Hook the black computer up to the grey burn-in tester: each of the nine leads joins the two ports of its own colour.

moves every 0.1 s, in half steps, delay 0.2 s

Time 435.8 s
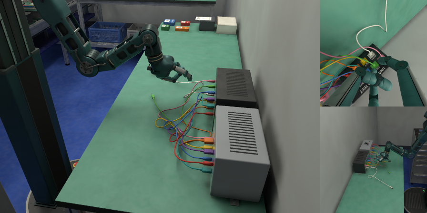C534 R520627491574559532550420533032t500529607i519511653m481511653e428609488

R450506511486424496500
R451508514486424496500
R451512514488424497500
R453520515487424499500
R451532519486424503500
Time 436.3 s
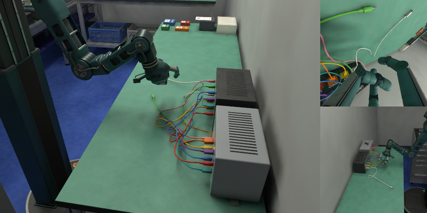C534 R505629496540562567509424565032t500530607i519511653m481511653e427609484

R448544522486426508500
R453554518491446518500
R464560513495470527500
R479552508496486526500
R491540504498496518500
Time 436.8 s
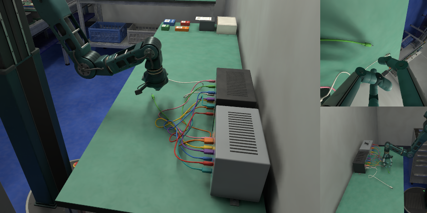C534 R492642501492570571480429567032t500529607i519511653m481511653e431607485

R497522501499500509500
hold
hold
hold
R500514500500506500500
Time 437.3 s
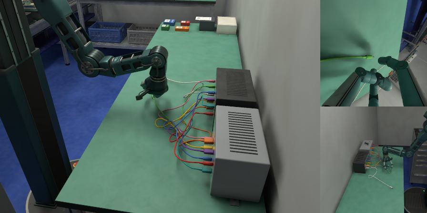C534 R490648501484569570485428568032t500529607i519511653m481511653e433606485

R498528499498512499500
R497532498
R498528499
R500520500
R502514501
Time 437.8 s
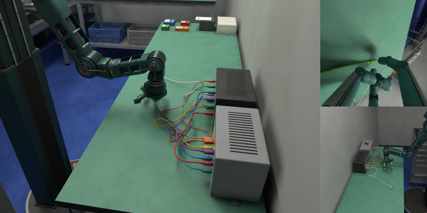C534 R490654501488570571488428569032t500529607i519511653m481511653e430608486

hold
hold
hold
hold
Ri492495500m509495500
Ri487492498m513492498
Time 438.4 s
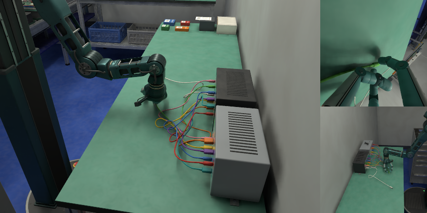C534 R490656501488570571488429569032t500530607i519511653m481511653e430608486

Ri487492497m514492497
Ri489494496m511494496
Ri484491493m516491492
hold
hold
Rm516491492
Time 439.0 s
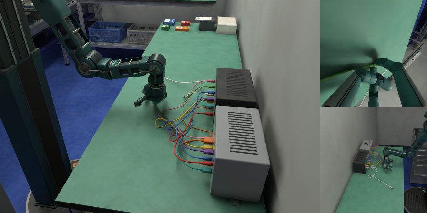C534 R490655501488570571488428569020t500529607i511506654m489507654e430607486

Rt500500499
hold
hold
R499482497
R503458492500502496500
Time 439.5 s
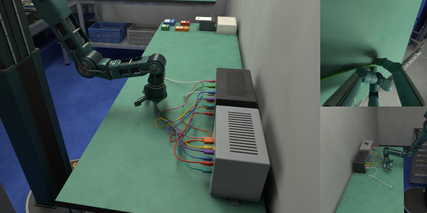C534 R490655501488570571488428569020t500529606i511506654m489506654e430607486

R509436478502506485500
R514428459503512476500
R520432435504534479500
R525442419507554485500
R529458417507564493500
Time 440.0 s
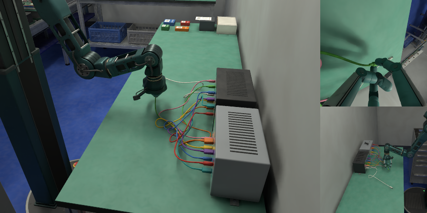C534 R493641494503570572485429569020t500529606i511506655m489506654e428608482

R527472423508566498500
R528482425508566498500
R527490427508568498500
R526492429510568499500
R528494430509566501500
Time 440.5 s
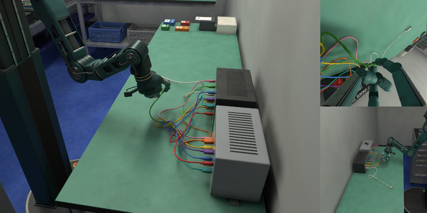C534 R501632474545564562519425563020t500529606i511506655m489506654e425608477

R531498432510566504500
R533500433510568504500
R534498434508568505500
R537498434507568507500
R542498430509566508500
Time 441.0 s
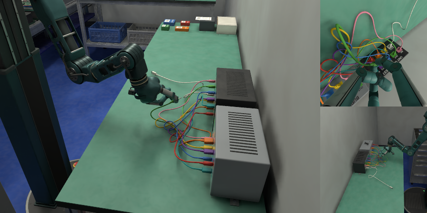C534 R511631451576561524554421528020t500529606i511506655m489506654e426607474

R547500426508562510500
R553502431507546511500
R554504444505528510500
R547506463
R535506482
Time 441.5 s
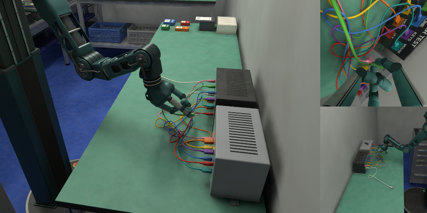C534 R523631431573567489567426490020t500529606i511506655m489506654e440598467

R519504493
hold
hold
R506498499501500506500
R511496497503498511500
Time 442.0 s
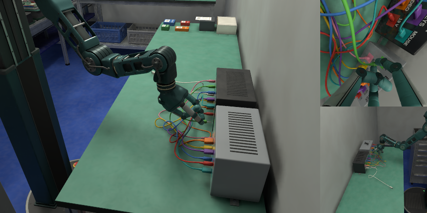C534 R530632427572568487567427488020t500529606i511506655m489506654e444594465

R513496499
R510498499501498503500
R508498498
R508498498
R510500499
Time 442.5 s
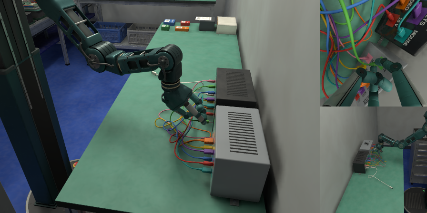C534 R532632427568572489571431488020t500529606i511506655m489506654e449590463

R510500499
hold
R506500499
hold
hold
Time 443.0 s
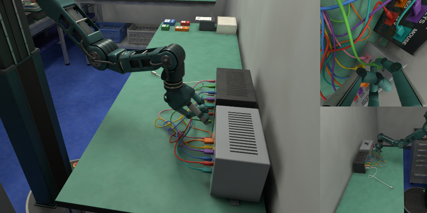C534 R534632427568572489571431488020t500529606i511507655m489506654e450588463

R511500497
R518500497
R521500497
R521500497
R525500497
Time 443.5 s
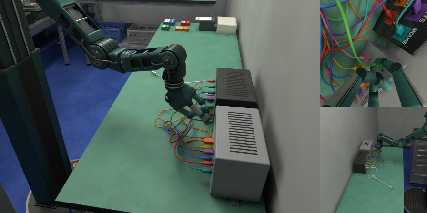C534 R535632426568573489572431488020t500529606i511507655m490506654e451587462

R528500496t500500501
R528500496
hold
R513498499t500500499
R507498500
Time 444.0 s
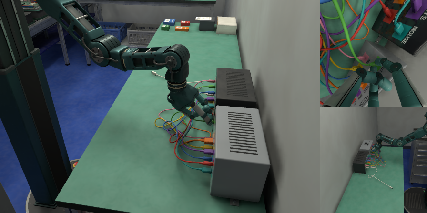C534 R537632426567573489572432488019t500529607i511506654m490506654e453584462

R507500500
hold
hold
Rt500500501i508505500m489506500
Ri511506500m490506499
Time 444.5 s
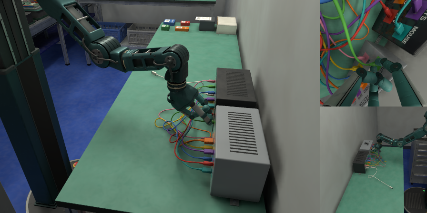C534 R536632426568573489572431488020t500529606i511506655m490506654e453586462

R509498501i510506499m490506499
Ri507504500m493504500
Ri501501500m499501500
Rt500500499i498499501m501499501
Ri496498500m503498501
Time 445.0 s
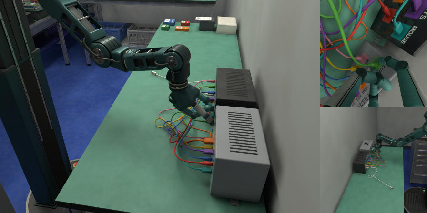C534 R538632426568572489571431488033t500529607i520511653m480511653e453585462

Ri498499499m502499500
hold
Rt500500501m500500499
hold
hold
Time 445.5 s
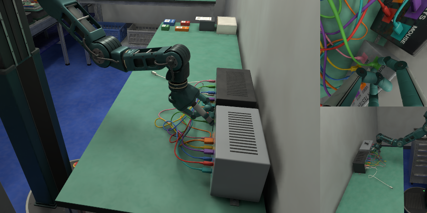C534 R537632426568572489571431488031t500529606i518510653m482510653e453585462

R483492508
R465484518499500497500i501500500
R449484539495496490500
R443484564492488483500
R445488588492470483500
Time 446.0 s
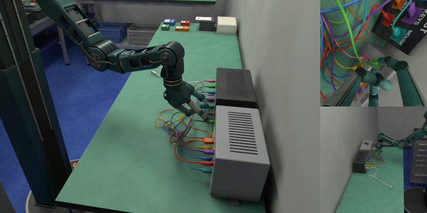C534 R531629430571570488569428490031t500530607i518511653m482511653e446593466

R452494602491450485500
R461500608490436489500
R468500607491428492500
R470500608493424493500
R470502608493424496500
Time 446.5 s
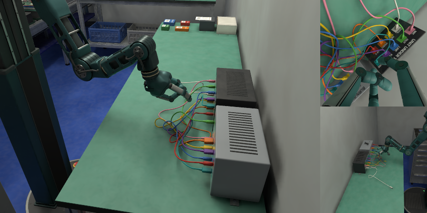C534 R518627459577560519555421527032t500529607i519511653m482511653e429607477

R472502608492424495500
R474502609493422493500
R474502609493422496500
R476504610492424497500
R477506611494424498500
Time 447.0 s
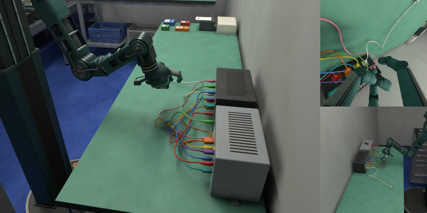C534 R510627490549560563517422561031t500529607i519511653m482511653e428608483

R477508615493422500500
R477510615493422503500
R476514617494424506500
R478520618492426509500
R478526618491430514500
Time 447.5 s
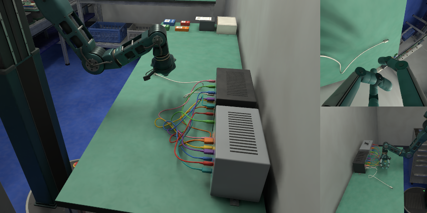C534 R502630523494565576472426561032t500530607i519511653m482511653e438604492

R477534615491438518500
R478540609490446520500
R480544592491464514500
R481546571496482507500
R485546543499494502500
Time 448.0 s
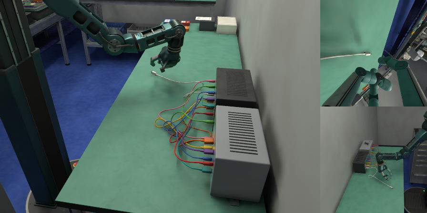C534 R494640552447566554453425546032t500530607i519511653m482511653e453591510

R492538521
R497522508
R501508503
hold
hold
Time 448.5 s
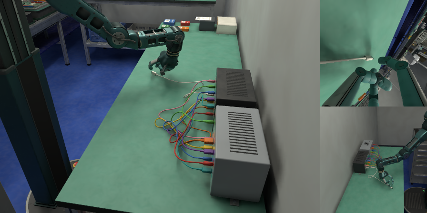C534 R492648559445565552452424545031t500529607i519511653m482511653e454589514

R498516496500504500500
R496532495498508499500
R496532495
R496524495500502500500
R495512492
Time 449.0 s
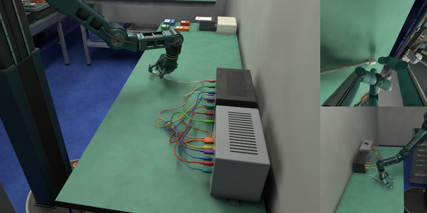C534 R491653558447566554454425547032t500529607i519511653m482511653e453590514

R492504490
R489498488
R487494487
R493486493
R501478498
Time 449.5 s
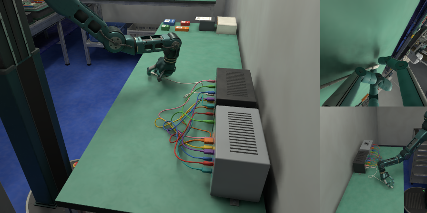C534 R489654556448566554454425547032t500530607i519511653m482511653e449594511

R508474503
R510474504
R505484503
hold
R500500500
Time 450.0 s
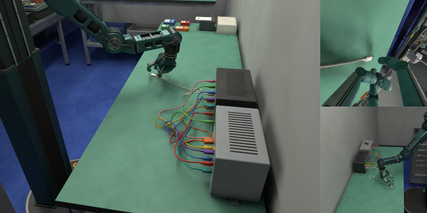C534 R490649556447566554454425547032t500529607i519511653m482511653e450593511

hold
R501502498
R502514497500502500500
R505526496500506500500
R502530497
R501528498
R500522500500500500500
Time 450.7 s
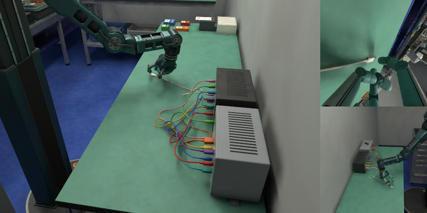C534 R491652555449566555455425548032t500529607i519511653m482511653e451593511

R500516500
R500508500
hold
Ri500500499m499500500
hold
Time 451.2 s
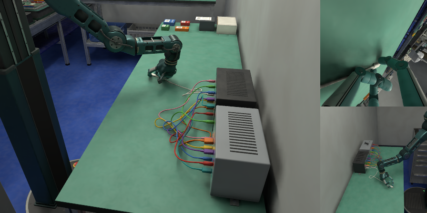C534 R491657555448565555455424548032t500529607i519511653m482511653e452592511

Ri499500498m499501499
Ri500500499
R500498500i500500501
hold
Rm501500501
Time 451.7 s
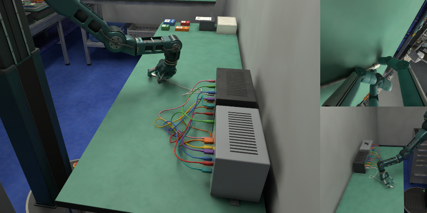C534 R491657555449566555455424548032t500530607i519511651m481511652e451592511

hold
hold
hold
R502498501
hold
hold
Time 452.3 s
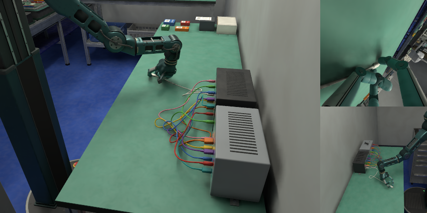C534 R491656555449566555455425548032t500530607i519511653m481511653e451592511

hold
Ri495497500m505497500
hold
hold
Rm503498499
Ri496498498m504498499
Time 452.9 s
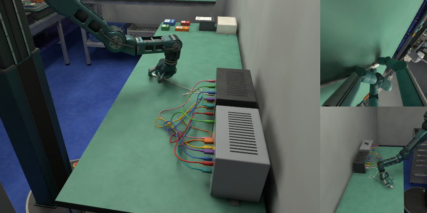C534 R491656555449566555455424548027t500530607i516509653m484509653e451592511

Ri495497498m505497498
Ri494496497m507496497
Ri493496496m507496497
Ri492496496m508495496
hold
hold
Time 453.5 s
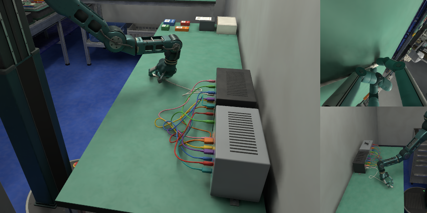C534 R491656555449566555455424548025t500529607i514508652m485508653e451592511

R501478498
R503452495
R511428490503502495500
R518414483509506489500
R524406473514518481500
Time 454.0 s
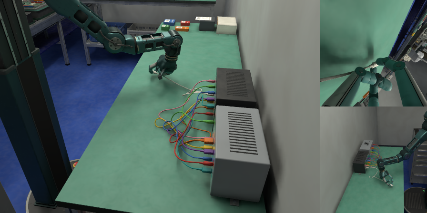C534 R492647554450566556454425548025t500529607i514508652m486508653e450594510

R527402465521532473500
R528406459524546477500
R532416456524558484500
R534430457523566491500
R533444462523568498500
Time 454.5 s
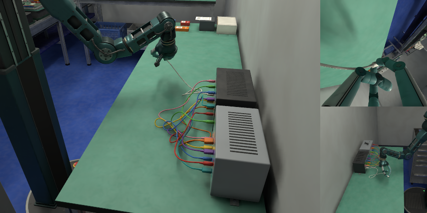C534 R500624546482563576454426550025t500530607i514508652m486508653e443600502

R532456464522568502500
R531464465520566506500
R533472466520566506500
R534478469519568507500
R533482471521568508500
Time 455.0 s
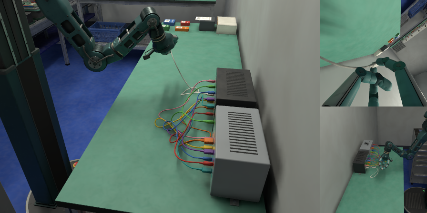C534 R511609535540546579492415553025t500530607i514508652m486508653e434606495

R533484474521568508500
R535488475519568507500
R537490476518568509500
R535494477518568509500
R538494477518568509500
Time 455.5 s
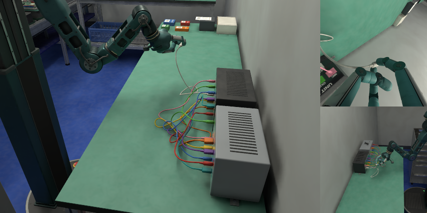C534 R522605527579538547527408529025t500529607i514508652m486508653e430608498

R540496478518568509500
R543496477519570507500
R544496478517570506500
R545496477516568508500
R548496476517568511500
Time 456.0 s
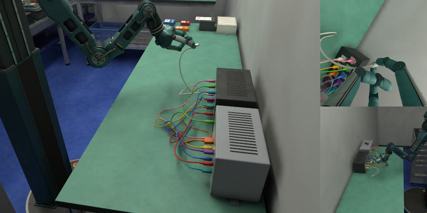C534 R532604520591541502541409494025t500530607i514508652m486508653e435605503

R551496475516568512500
R552496474512566515500
R552496474510564518500
R547496475506554520500
R537498478503538521500
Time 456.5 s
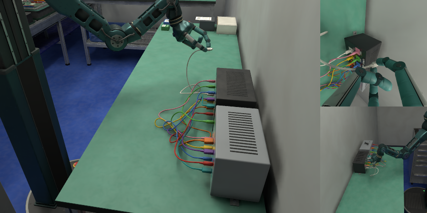C534 R546603512571553454534416457025t500530607i514508652m486508653e453591512

R531498481503528521500
R529498480502518520500
R528500478500508514500
R517502485500502507500
R504502493501500503500
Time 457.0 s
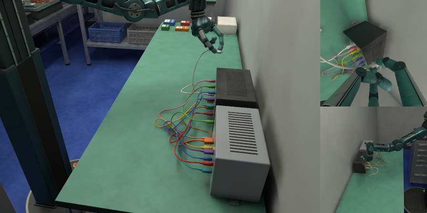C534 R556603505542565437535424445025t500529607i514508652m486508653e474557514

hold
hold
hold
R500508500e502502501
R500524500e502516501
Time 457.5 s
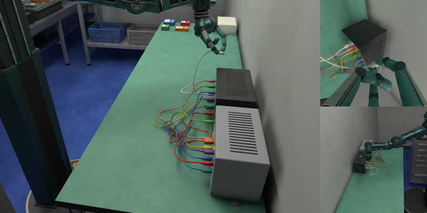C534 R557603504542565437535424445025t500529607i514508652m486508653e475555514

R500540500e502528501
R500542500e502532501
R500534500e503532499
R500530500e502532501
R500530500e502532501
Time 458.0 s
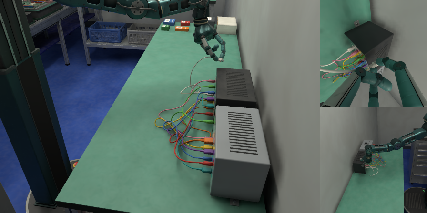C534 R557612504542565437535424445025t500530607i514508652m486508653e475562514

R500530500e502532501
R500520500e502532501
Re503520499
hold
hold
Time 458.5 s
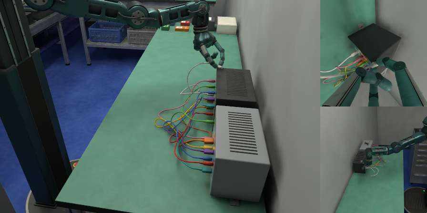C534 R557618504542565437536424445025t500530607i514508652m486508653e475570514

hold
hold
R500508500
R500516500
R498516499
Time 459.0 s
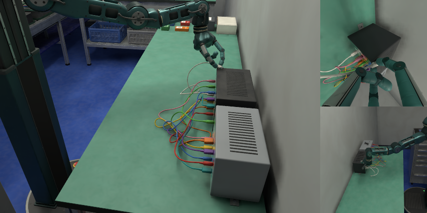C534 R557618504542565437535424445025t500529607i514508652m486508653e475570514

R498516499i499500500m501500500
R500518500501500503500
R500518500i498499500
Ri496498500m503499498
Ri494497499m505497497
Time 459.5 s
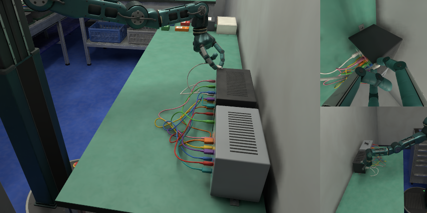C534 R557620504542565437535424445027t500530607i516509653m485509653e475569514

R499506494i492496498m507496497
R500500493
R500494493
R500490493i498499498m501500500
Ri498499497
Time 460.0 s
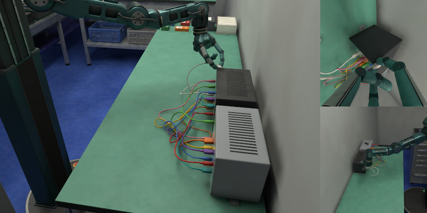C534 R557619504542565437536424445025t500530607i515508654m486508653e475570514

Ri498499496
Ri497498495m503498499
Ri496498496m504498498
Ri495497499m505497498
Ri487492497m515491494
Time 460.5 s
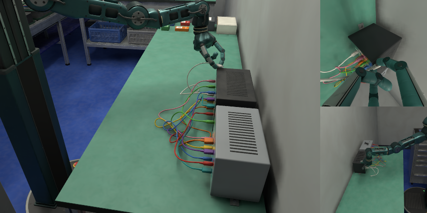C534 R557618504541566437536425445026t500529607i515508650m485509653e475569514

Ri486492496m518490490
Ri486492494
Ri485492492m516491491
Ri484491491m514493492
Rm514493493
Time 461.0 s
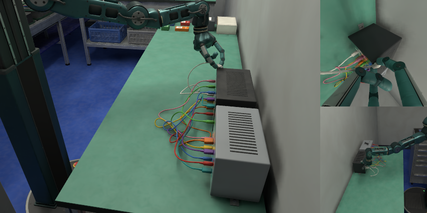C534 R557618504541566437536425445024t500529607i515509653m488507652e475569514

Rm513493493
hold
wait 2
Ri488493495m514492492
Ri481489490m518489489
hold
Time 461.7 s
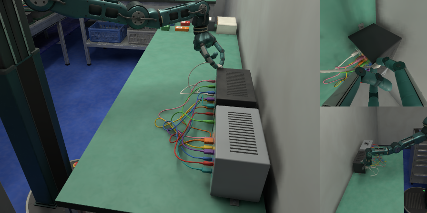C534 R557618504541566437536424445024t500529607i515509653m488507652e475569514

Ri480488489m517490490
hold
hold
hold
hold
